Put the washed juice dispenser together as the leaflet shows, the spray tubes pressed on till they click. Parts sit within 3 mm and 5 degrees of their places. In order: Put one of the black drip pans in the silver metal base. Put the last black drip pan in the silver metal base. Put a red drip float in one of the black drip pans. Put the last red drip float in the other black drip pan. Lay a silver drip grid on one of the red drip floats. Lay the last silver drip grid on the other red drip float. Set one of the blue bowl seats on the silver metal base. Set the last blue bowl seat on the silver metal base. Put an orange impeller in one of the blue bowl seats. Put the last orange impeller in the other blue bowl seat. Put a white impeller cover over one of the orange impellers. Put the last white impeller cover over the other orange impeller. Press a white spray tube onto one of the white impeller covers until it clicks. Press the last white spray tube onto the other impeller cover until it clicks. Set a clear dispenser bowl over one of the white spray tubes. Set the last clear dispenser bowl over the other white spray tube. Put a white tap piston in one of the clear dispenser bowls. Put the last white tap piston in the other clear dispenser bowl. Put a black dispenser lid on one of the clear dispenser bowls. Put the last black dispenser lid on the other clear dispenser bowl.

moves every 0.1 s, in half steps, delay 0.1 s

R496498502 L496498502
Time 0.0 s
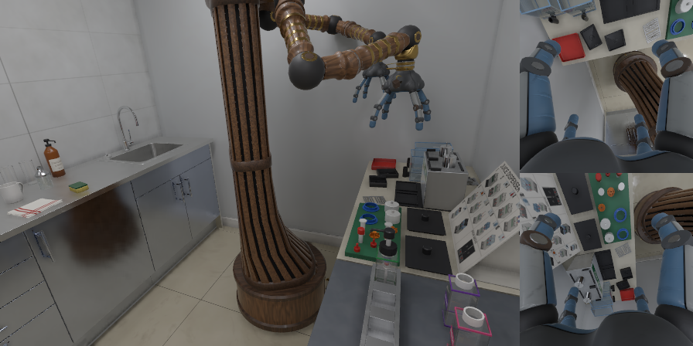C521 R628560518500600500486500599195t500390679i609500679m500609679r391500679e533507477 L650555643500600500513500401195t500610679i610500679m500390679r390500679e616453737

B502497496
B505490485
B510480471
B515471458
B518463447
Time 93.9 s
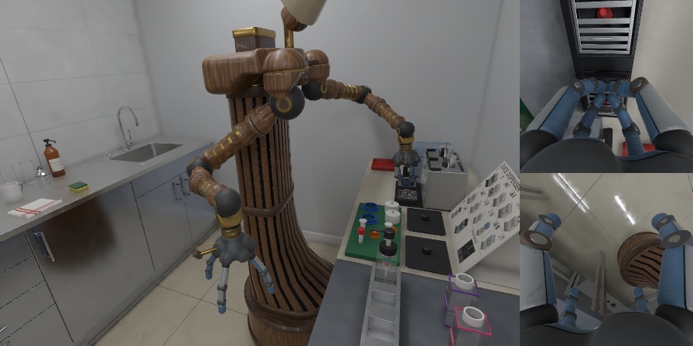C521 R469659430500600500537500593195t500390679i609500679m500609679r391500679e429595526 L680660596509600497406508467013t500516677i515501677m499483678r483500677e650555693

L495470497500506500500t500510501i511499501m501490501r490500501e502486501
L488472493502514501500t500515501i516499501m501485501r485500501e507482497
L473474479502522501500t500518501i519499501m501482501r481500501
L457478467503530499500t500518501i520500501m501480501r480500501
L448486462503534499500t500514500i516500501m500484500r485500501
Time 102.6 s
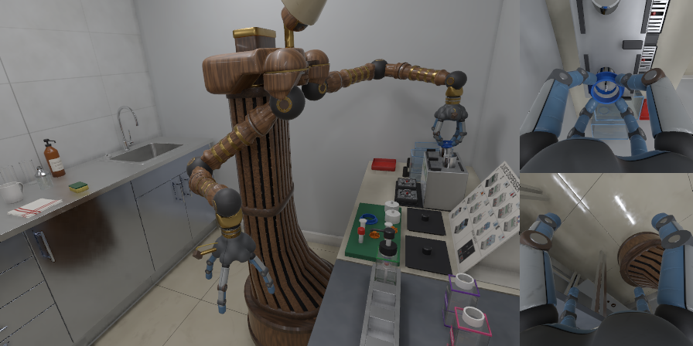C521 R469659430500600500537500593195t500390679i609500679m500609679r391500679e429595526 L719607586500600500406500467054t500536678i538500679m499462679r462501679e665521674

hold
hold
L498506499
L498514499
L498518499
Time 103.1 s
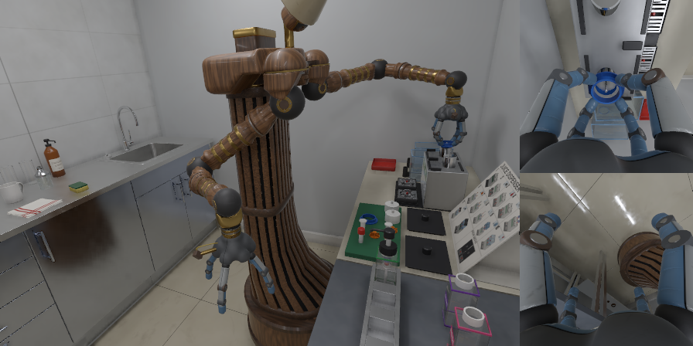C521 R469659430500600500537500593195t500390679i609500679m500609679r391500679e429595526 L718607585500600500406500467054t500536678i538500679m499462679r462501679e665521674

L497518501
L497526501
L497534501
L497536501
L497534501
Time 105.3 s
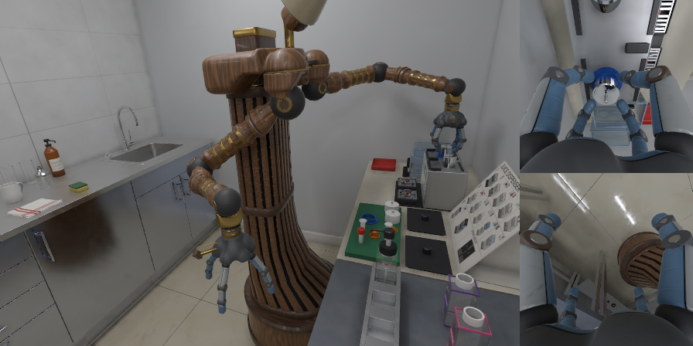C521 R469659430500600500537500593195t500390679i609500679m500609679r391500679e429595526 L718613585500600500406500467068t500544679i544500679m500456678r456500678e665525673

L495458497500504500500
L477456488500510500500
L456454476500514500500
L433474465500518500500
L415498454500520500500
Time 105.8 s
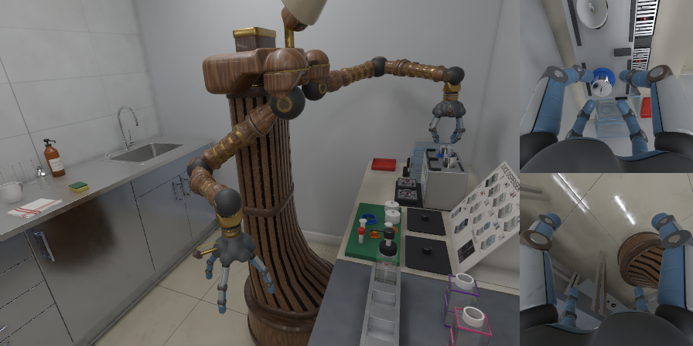C521 R469659430500600500537500593195t500390679i609500679m500609679r391500679e429595526 L712601582501600499403501475072t500545679i545500679m500454679r455500678e664517674

L411518450502520501500
L413528451502520501500
L414534453499522502500
L415538454499522502500
L417540455499520502500
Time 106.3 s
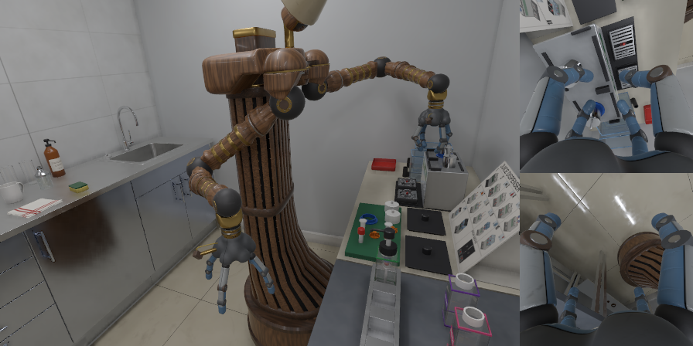C521 R469659430500600500537500593195t500390679i609500679m500609679r391500679e429595526 L685609566501600500400501498072t500545679i545500679m500454679r455500678e668519667

L415538454499520502500
L414540456500520500500
L415540454500520500500
L415538454499522502500
L415538454499522502500e519536441
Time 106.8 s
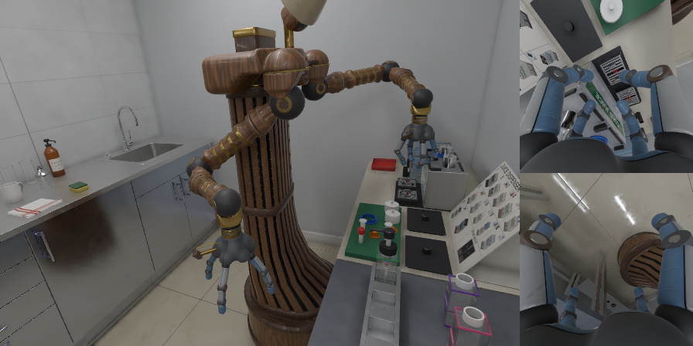C521 R469659430500600500537500593195t500390679i609500679m500609679r391500679e429595526 L664619555501600500401501515072t500545679i545500679m500454679r455500678e672524657

L417540455499520502500
L417540455500520500500
L417540455500520500500
L414540456499520502500
L415538454497522501500
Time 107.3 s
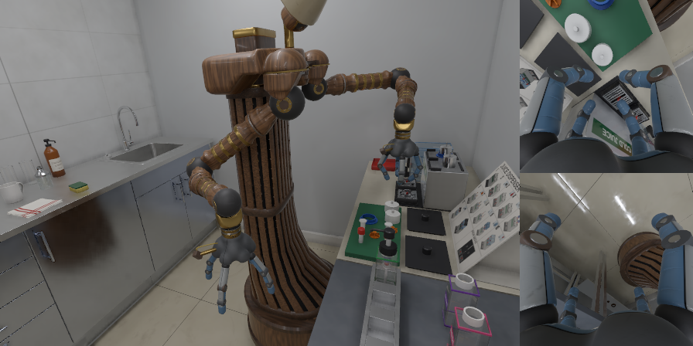C521 R469659430500600500537500593195t500390679i609500679m500609679r391500679e429596526 L641631541500600501406500535072t500545679i545500679m500454679r455500678e677533637

L417538455498522499500
L416542457499520502500
L418542458499520502500e492548416
L420544459500522500500
L422546458498520499500
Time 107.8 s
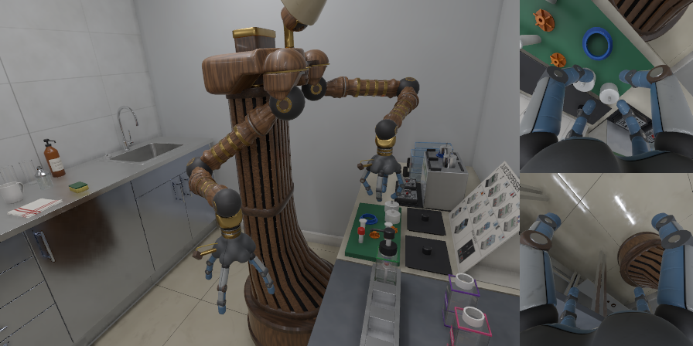C521 R469659430500600500537500593195t500390679i609500679m500609679r391500679e429595526 L616644527500600501417500555072t500545679i545500679m500454679r455500678e676546606

L431546464497518501500
L444544473499516502500
L470538484499510502500
L488530497
L499518502
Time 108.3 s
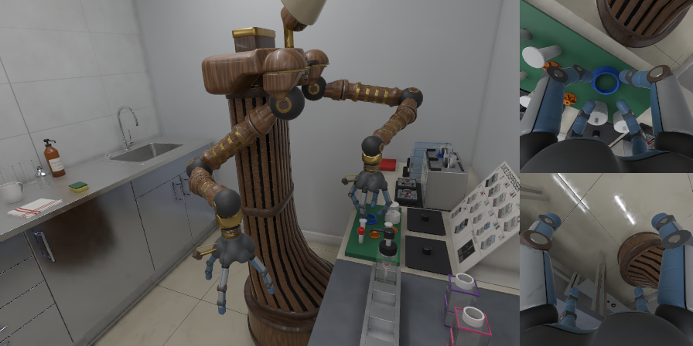C521 R469659430500600500537500593195t500390679i609500679m500609679r391500679e429595526 L604655520500600501424499565072t500545679i545500679m500454679r455500678e672554593

L499510502498500499500
hold
hold
hold
hold
hold
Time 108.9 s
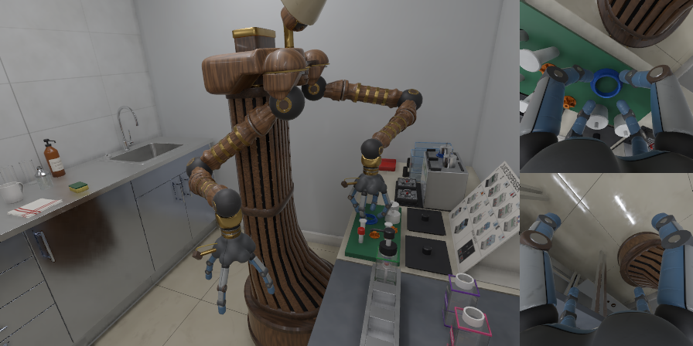C521 R469659430500600500537500593195t500390679i609500679m500609679r391500679e429595526 L603658520500600500424500565072t500545679i545500679m500454679r455500678e671555592

hold
L500500504
hold
hold
L501498503
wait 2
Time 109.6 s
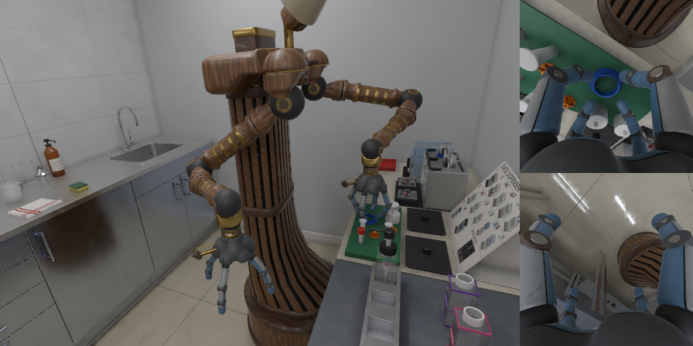C521 R469659430500600500537500593195t500390679i609500679m500609679r391500679e429595526 L604658520500600500424500565072t500545679i545500679m500454679r455500678e671555592

L499514502
L499526502t500498500i498500500m500502500r502500500
L498526503t500492500i492500500m500508500r508500500
L499518502t500496500i495500500m500510500r509500500
L499508502t500496500i495500500m500504500r504500500
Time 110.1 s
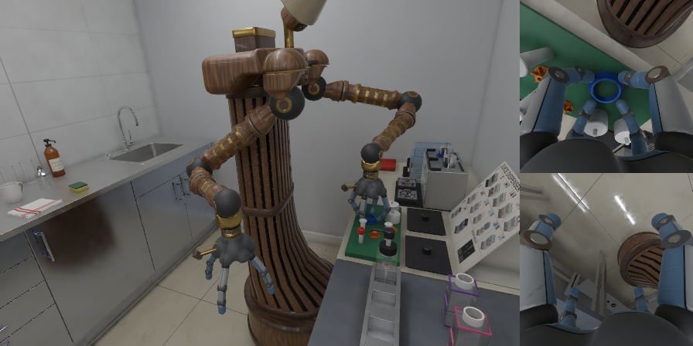C521 R469659430500600500537500593195t500390679i609500679m500609679r391500679e429595526 L604663521500600500424500565063t500541679i542500679m500458679r459500679e671558592

Lt500496500i495500500m500504500r504500500
Lt500497499i495500498m500504498r504500498
Lt500493497i489500496m500510496r511500496
Lt500489495i483500493m500517493r517500493
Li483500493m500517493r518500493
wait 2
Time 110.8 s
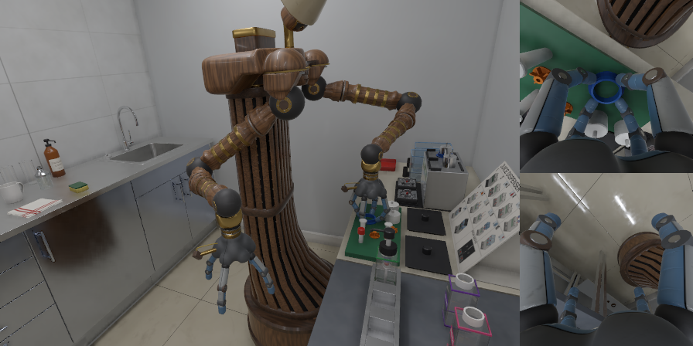C521 R469659430500600500537500593195t500390679i609500679m500609679r391500679e429595526 L604663520500600500424500565056t500537678i539500679m500462679r461500679e671558592

L501490503e501502505
L502476504500498500500
L512458507500492500500
L529442510500486500500
L550432518500480500500
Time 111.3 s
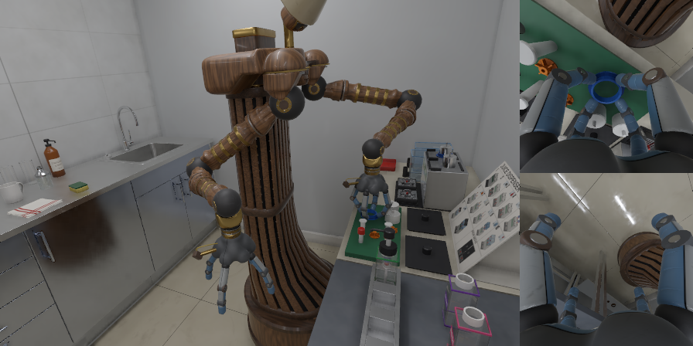C521 R469659430500600500537500593195t500390679i609500679m500609679r391500679e429595526 L607654522500600500420500560055t500537678i539500679m500462679r462501679e673554596

L569428525500474500500
L579432528500474500500
L583438529500474500500e513460575
L586442528502474501500
L586444528502474501500
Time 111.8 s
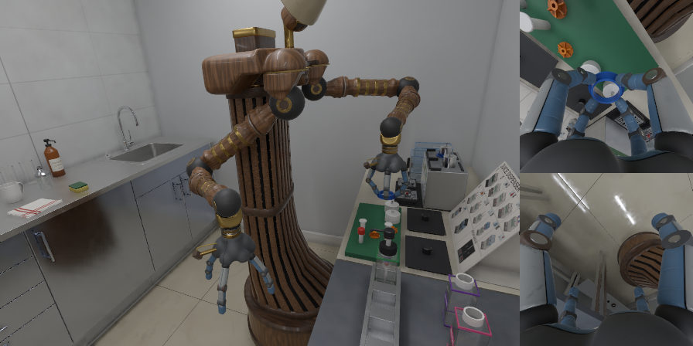C521 R469659430500600500537500593195t500390679i609500679m500609679r391500679e429595526 L627638528500600500409500541055t500537678i539500679m500462679r461501679e677543613

L588444529500474500500
L587446531501476498500
L588446532501476498500
L588446529500474500500
L587446531500474500500
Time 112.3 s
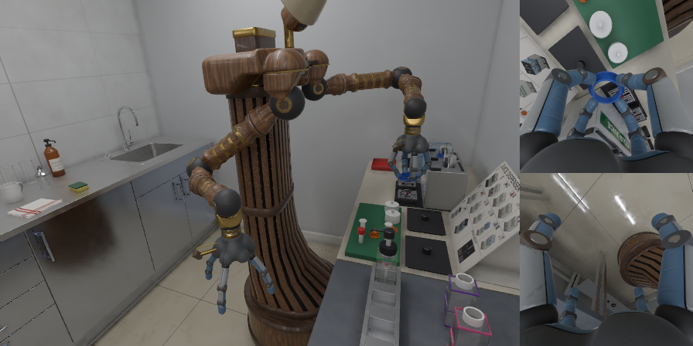C521 R469659430500600500537500593195t500390679i609500679m500609679r391500679e429596526 L652622536500600500401500517055t500537678i539500679m500462679r461501679e677532633

L588446532501474498500
L589446530501474498500e492476542
L588448529500474500500
L589448530501474498500
L589450530501476498500
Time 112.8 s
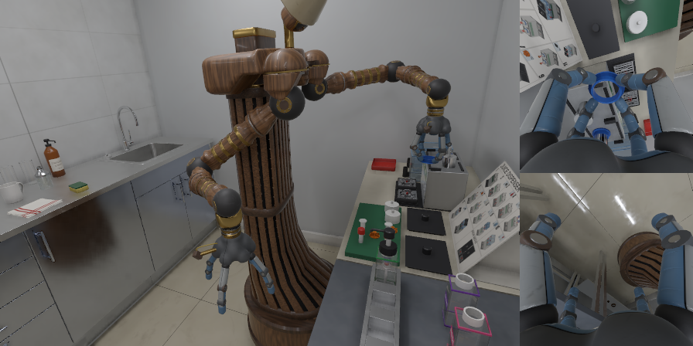C521 R469659430500600500537500593195t500390679i609500679m500609679r391500679e429596526 L679606544500600500401500489055t500537678i539500679m500462679r461501679e674522648

L591456531501476498500
L589466530501476498500
L573490525500478500500
L553514520501482498500
L526530511
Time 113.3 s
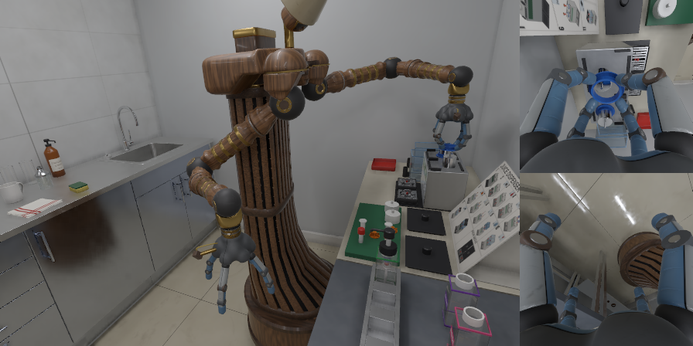C521 R469659430500600500537500593195t500390679i609500679m500609679r391500679e429596526 L701601552499600501405499468055t500537678i539500679m500462679r461501679e673520651

L505532503499498497500
L497524501
L496512502
hold
hold
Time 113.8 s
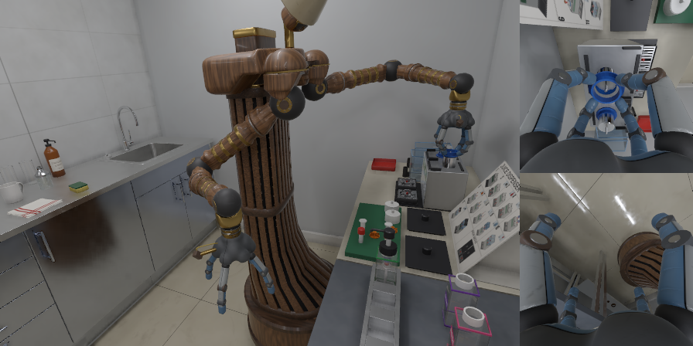C521 R469659430500600500537500593195t500390679i609500679m500609679r391500679e429596526 L702606552500600500406500467055t500537678i539500679m500462679r461501679e674523651

hold
L500504500
L498512499499500497500
L498518499
L497520501
L499526502
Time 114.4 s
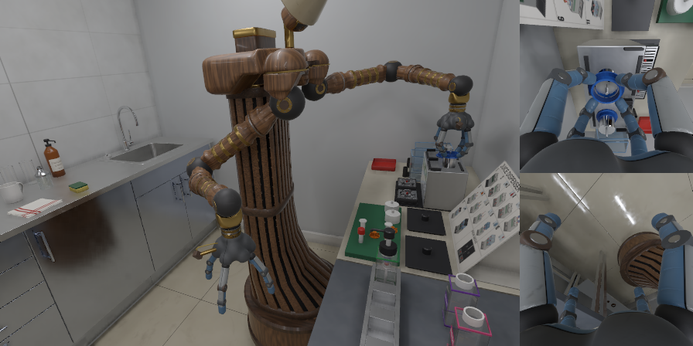C521 R469659430500600500537500593195t500390679i609500679m500609679r391500679e429596526 L703609551501600500406501467055t500537678i539500679m500462679r461501679e674524651

L499534502
L499536502
L498534503
L496526502
L497514501
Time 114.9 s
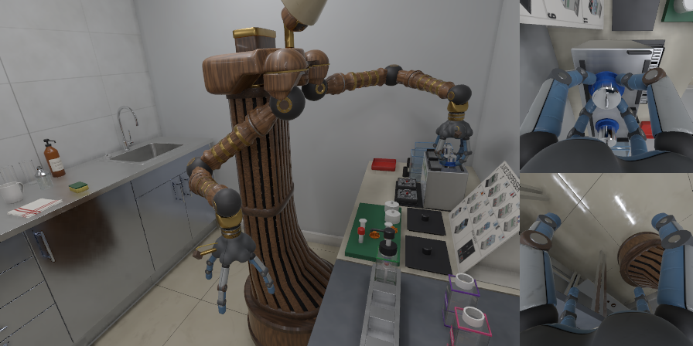C521 R469659430500600500537500593195t500390679i609500679m500609679r391500679e429596526 L703618552501600500406501467055t500537678i539500679m500462679r461501679e674529650

L499506502
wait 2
Lt500492497i485500494m500515494r516499494
Lt500498499i492500497m500507497r508499497
Lt500504500i501500499m500498499r499499499
Lt500506501i504500500m500495500r495499500
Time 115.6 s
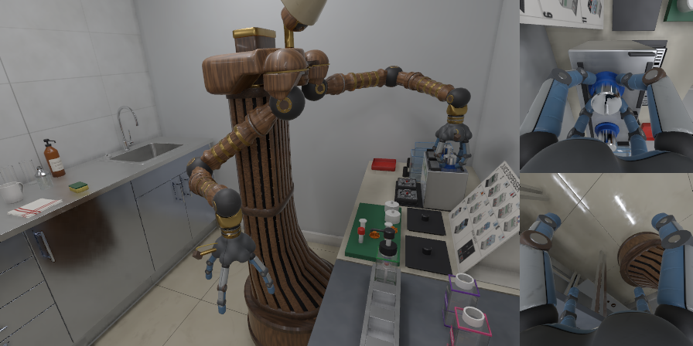C521 R469659430500600500537500593195t500390679i609500679m500609679r391500679e429596526 L702621551502600500406501467056t500537678i539500679m500462678r461501679e674530650

Lt500506501i505500500m500494501
Lm500496501r495500501
L497492501
L497482501r499500500
L499466502
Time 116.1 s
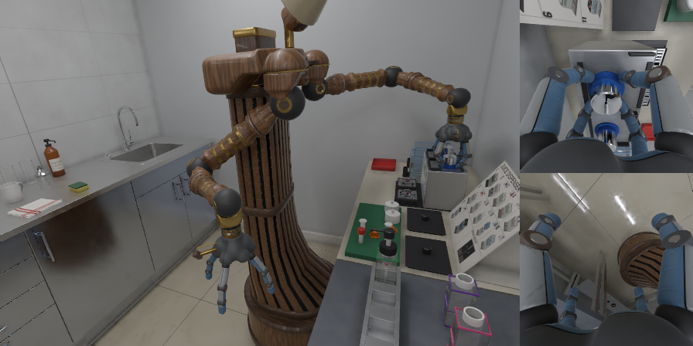C521 R469659430500600500537500593195t500390679i609500679m500609679r391500679e429596526 L702620552501600500406501467068t500544679i544500679m500457679r456500679e674530650

L499448502
L499448502
L497462501
L497478501
L499492502
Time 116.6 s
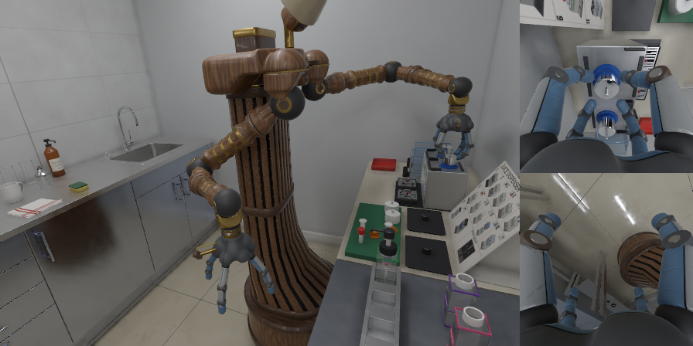C521 R469659430500600500537500593195t500390679i609500679m500609679r391500679e429596526 L702609552502600500406501467068t500544679i544500679m500457679r456500679e674524651

L499498502
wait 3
Li501500501m500499500r499500500
Lt500509503i514500504m500490503r486500504
Lt500527506i547500505m500469506r453500505
Lt500548504i577500493m500448503r423500493
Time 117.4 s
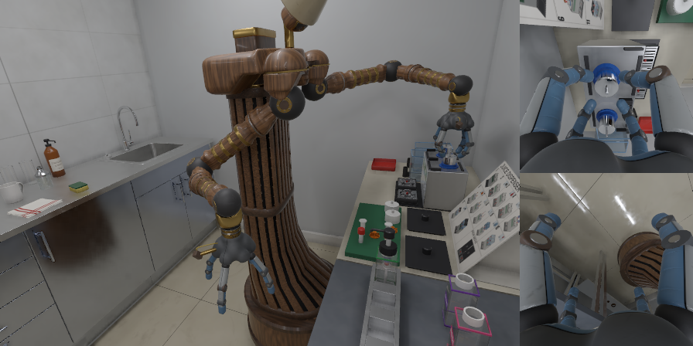C521 R469659430500600500537500593195t500390679i609500679m500609679r391500679e429596526 L702608552501600500406501467071t500546679i547500680m500455679r454500680e674523651

Lt500554498i583500477m500448498r417500477
Lt500536495i558500474m500461494r441500474
Lt500520495
Lt500509497i512500491
Lr496500496
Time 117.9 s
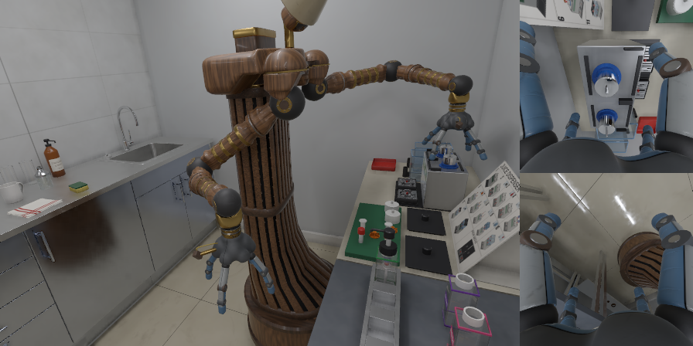C521 R469659430500600500537500593195t500390679i609500679m500609679r391500679e429596526 L702608552501600500406501467194t500607680i641500661m500393680r358500661e674523651

Lt500502499r498500498
L497498501t500491500m500503500
L490492497500504500500t500485500m500508500
L480488490500512500500m500512500
L459494478500524500500t500491500m500511500
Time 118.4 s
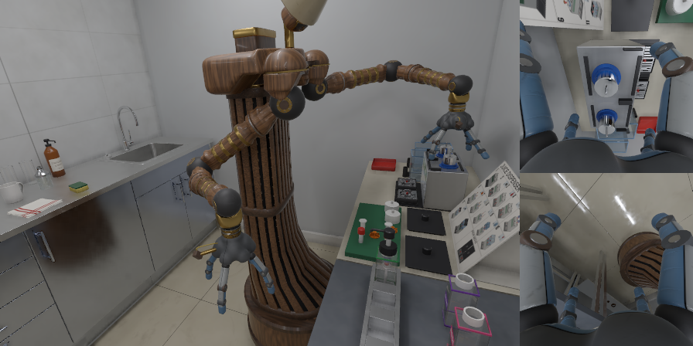C521 R469659430500600500537500593195t500390679i609500679m500609679r391500679e429596526 L702608551501600500405501468189t500603679i646500657m500394679r354500657e674523651

L442502468500532500500t500494500m500511500
L434508463500534500500m500511500
L432512462500536500500t500496500m500511500
L434516463500536500500t500494500m500511500
L433518465500536500500t500493500m500511500
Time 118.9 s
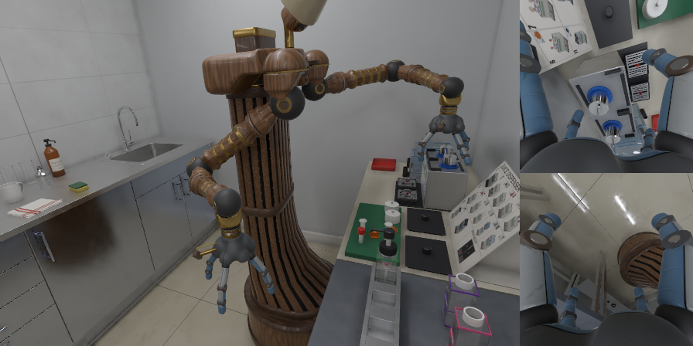C521 R469659430500600500537500593195t500390679i609500679m500609679r391500679e429596526 L685609541502600500400502501158t500591679i646500658m500414679r354500657e676524643

L433520465501536503500t500492500m500511500
L434520463501536503500t500492500m500511500
L434520463500536500500t500492500m500511500e507524457
L434520466498536499500t500492500m500512500e505524456
L433520465499536502500t500492500m500512500e504514451
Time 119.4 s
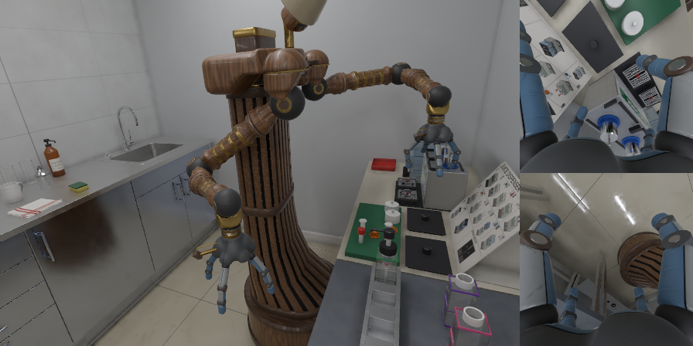C521 R469659430500600500537500593195t500390679i609500679m500609679r391500679e429595526 L668615531501600500406501533132t500580679i646500658m500428679r354500657e677527633

L434520466499536502500t500492500m500512500e503512453
L434520466500536500500t500491500m500512500e501516447
L435520464500534500500t500489500m500513500
L434520463499534502500t500488500m500513500
L433520465499536502500t500488500m500513500
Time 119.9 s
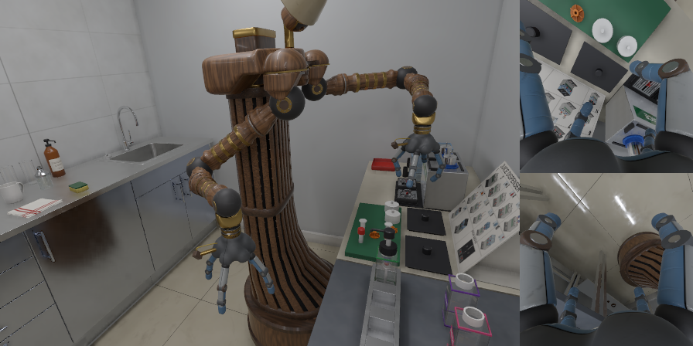C521 R469659430500600500537500593195t500390679i609500679m500609679r391500679e429596526 L650621521501600500423501564101t500566679i646500658m500446679r354500657e678531619

L434520466500536500500t500488500m500513500
L434520466500536500500t500488500m500513500
L433520465499536502500t500487500m500513500
L433520465499536502500t500487500m500507499
L434522466498536499500t500487500m500506499
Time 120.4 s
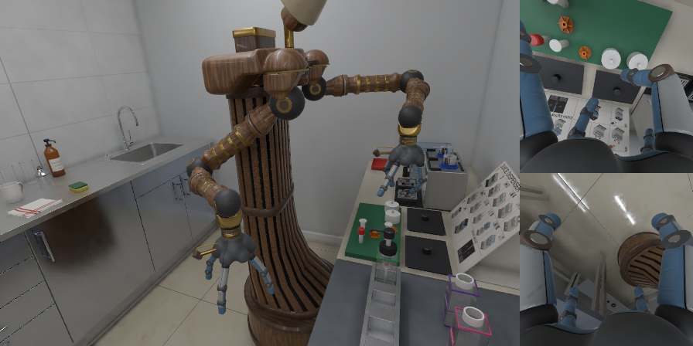C521 R469659430500600500537500593195t500390679i609500679m500609679r391500679e429596526 L632627510500600500450500587062t500547679i646500658m500465680r354500657e676535601

L437524465498536499500t500487500
L437526465499536502500t500499499m500506499r501500501
L436530467499536502500t500496497i497500503m500510496r504500504
L440534469500536500500t500498500i500499500m500501500r499500500
L441538470500536500500t500492499i499500501m500504498r502500502
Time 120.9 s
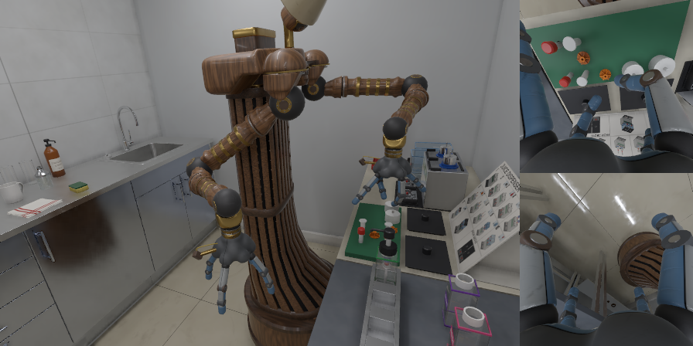C521 R469659430500600500537500593195t500390679i609500679m500609679r391500679e429596526 L612636498500600500487500599037t500533677i645500659m500476677r356500659e669541579

L447544471497536501500t500490497i496500504m500508496r505500504
L453552477497534501500t500500501i501500499m500495502r499500499e472536453
L465556484500532500500t500503502m500493503e477540465
L478554489500528500500r492500493
L489544496497518501500r495500496
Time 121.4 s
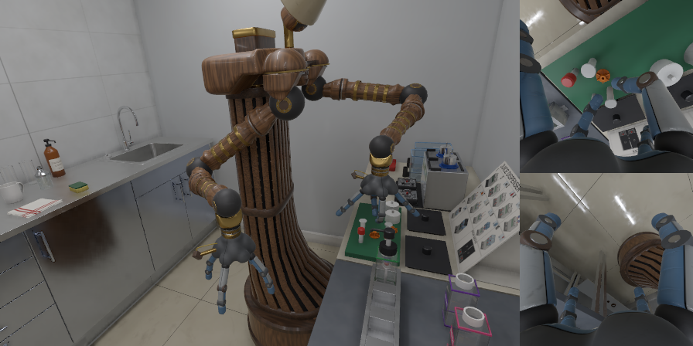C521 R469659430500600500537500593195t500390679i609500679m500609679r391500679e429595526 L600650491500600501521499598036t500529679i645500658m500473678r357500661e662550567

L496532500497510501500
L500520504
L501510503
hold
hold
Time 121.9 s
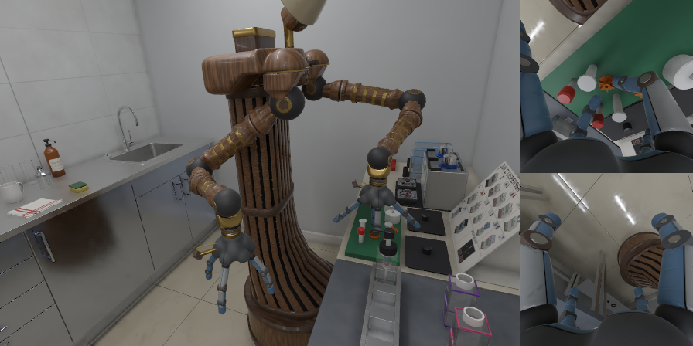C521 R469659430500600500537500593195t500390679i609500679m500609679r391500679e429595526 L599657491500600500528500596039t500529679i646500658m500471679r354500658e661553567

L498498503
hold
hold
L499502502500496500500
L499508502500490500500
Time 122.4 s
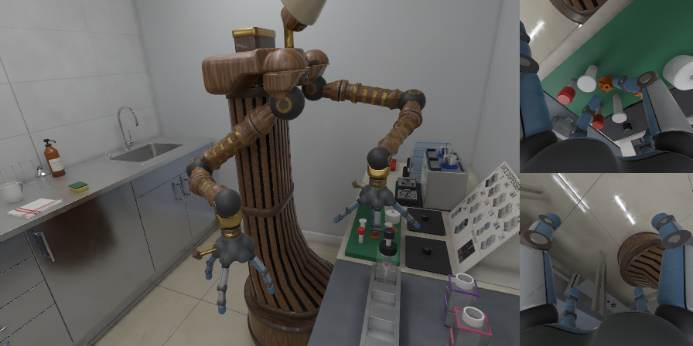C521 R469659430500600500537500593195t500390679i609500679m500609679r391500679e429595526 L599658491500600500526500597039t500529679i646500658m500471679r354500657e661553567

L499518502500488500500
L499526502500490500500t500497500m500503500
L498524503498494499500t500491500m500508500
L498516503498498499500t500488500m500512500
L499506502t500488500m500512500
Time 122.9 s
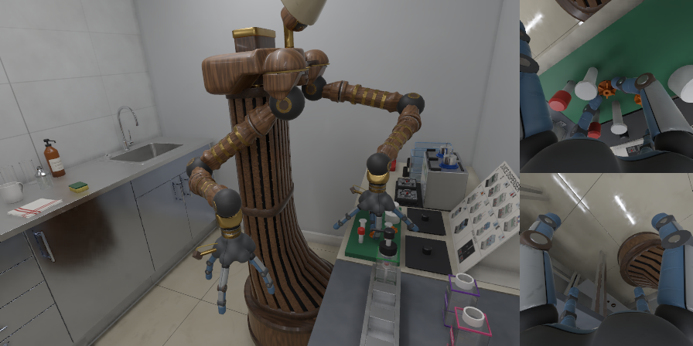C521 R469659430500600500537500593195t500390679i609500679m500609679r391500679e429595526 L599664491500600500519500598025t500522679i646500658m500477679r354500657e660557567

Lt500499499i499500501m500503498r501500501
Lt500497496i497500503m500507494r504500503
Lt500495494i493500506m500511491r507500506
Li491500507m501509495r508500506
Lt500495498i492500507r508500506
